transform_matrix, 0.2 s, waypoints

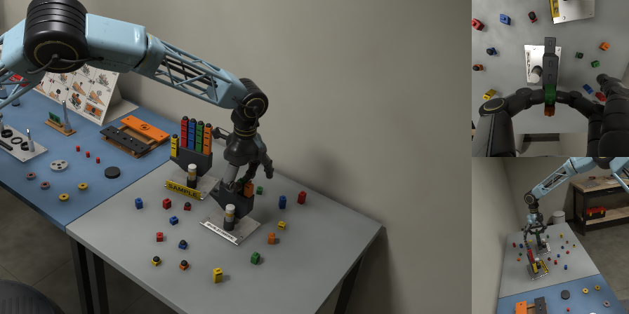R 824 -155 146, 4 3 -100, 83 56 5, 11, tips 0 -19 157, 30 94 176, 0 16 159, -30 95 176. Base. Camera 399 -1164 1022, 30 76 -58, 94 -32 7
matrix: -0.563 0.826 0.041 0.824 0.827 0.562 0.029 -0.155 0.001 0.050 -0.999 0.146; gripper: 0.011; thumb: 0.000 -0.019 0.157; index: 0.030 0.094 0.176; middle: 0.000 0.016 0.159; ring: -0.030 0.095 0.176
base: 0.000 0.000 0.000

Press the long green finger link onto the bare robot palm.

matrix: -0.563 0.826 0.041 0.824 0.827 0.562 0.030 -0.155 0.001 0.050 -0.999 0.149; gripper: 0.000; thumb: 0.000 -0.009 0.151; middle: 0.000 -0.001 0.149; ring: -0.030 0.094 0.177
